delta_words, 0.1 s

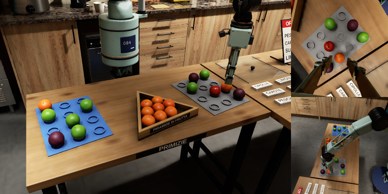R 415 502 999, 0 100 0, 32 0 95, 67. Base. Camera 591, 1 53 85, 100 -2 0

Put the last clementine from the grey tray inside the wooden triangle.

R left 1 down 5 tipaway 0 B500500500
